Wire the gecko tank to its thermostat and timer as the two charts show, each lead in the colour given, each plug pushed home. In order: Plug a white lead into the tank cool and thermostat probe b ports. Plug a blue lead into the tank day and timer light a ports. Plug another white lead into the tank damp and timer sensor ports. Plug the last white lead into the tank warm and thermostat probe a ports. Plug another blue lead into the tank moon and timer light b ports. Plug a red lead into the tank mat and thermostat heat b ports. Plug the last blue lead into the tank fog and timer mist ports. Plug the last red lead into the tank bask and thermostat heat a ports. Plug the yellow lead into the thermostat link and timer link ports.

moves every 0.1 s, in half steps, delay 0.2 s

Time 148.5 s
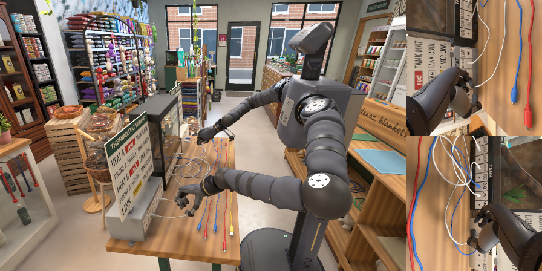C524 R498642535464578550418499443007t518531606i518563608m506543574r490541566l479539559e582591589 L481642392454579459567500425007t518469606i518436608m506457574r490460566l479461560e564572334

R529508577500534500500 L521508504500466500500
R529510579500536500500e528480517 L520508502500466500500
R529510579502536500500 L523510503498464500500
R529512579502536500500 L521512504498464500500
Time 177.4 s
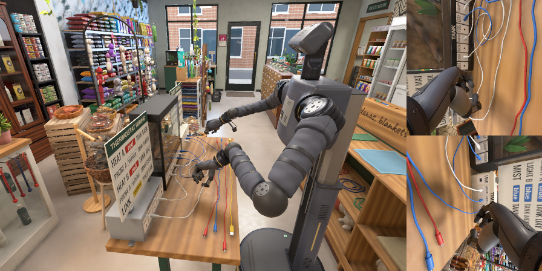C524 R512642575475578557408499460007t518531606i518563608m506544574r490540566l479539560e617594592 L495643429463579451576496435008t518469607i518437608m507456574r490460566l479461560e547597358

R526514497502534498500 L513514398500468504500e545478453
R526518497502534498500 L513518398500468504500e543474457
R526520499500534500500 L513524402500470502500
R522526502500530500500 L511528418500476502500
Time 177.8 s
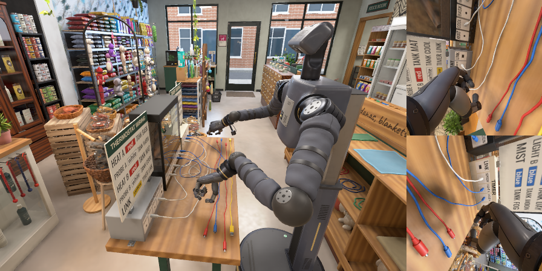C524 R519645575491579561401499486007t518531606i518563608m506544574r490540566l479539560e618605585 L499645406474578444590498456008t518469607i518437608m507456574r490460566l479461560e556591346

R519532504502524498500 L509528437500480502500
R511528505502514498500 L504526461500488500500
R504522504500506500500 L500520480500494500500
R502514502 L501512492
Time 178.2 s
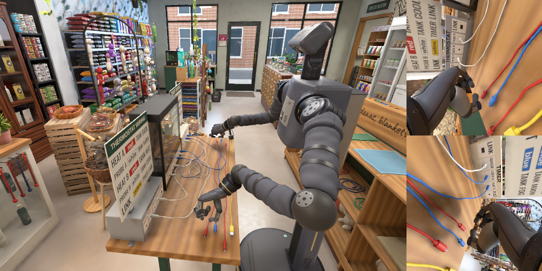C524 R524650575505578562400500509007t518531606i518563608m506544574r490540566l479539560e618613578 L502651387484579440597500474008t518469607i518437608m507456574r490460566l479461560e564587339

R502506502500502500500
hold
L500500500
hold
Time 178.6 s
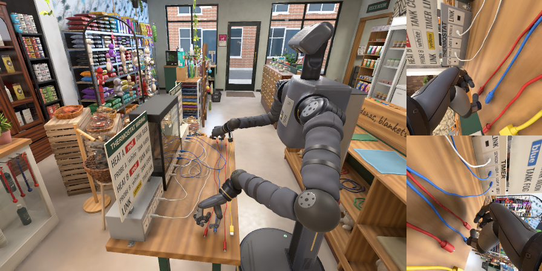C524 R525654576507578562401500512007t518531606i518563608m506544574r490540566l479539560e619615577 L502654385485579440597500477008t518469607i518437608m507456574r490460566l479461560e565587339

hold
hold
hold
R500500502
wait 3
L497506492498502500500
